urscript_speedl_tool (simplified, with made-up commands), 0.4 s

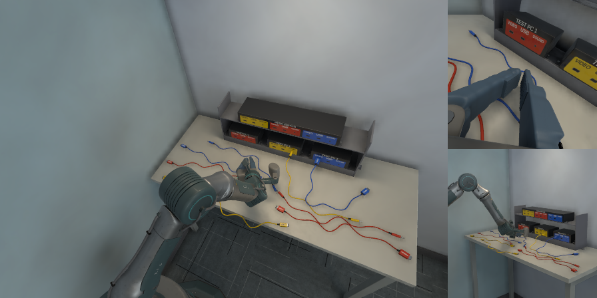R 0 901 658, -3 40 92, 100 0 3, 5. Base. Camera 945, -10 77 63, 99 13 0

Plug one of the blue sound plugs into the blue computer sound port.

speedl(in_tool([-0.004, -0.016, 0.004, 0.03, -0.01, -0.01]), a=5)
rq_move(234)
set_base([0.000, 0.000, 0.000])
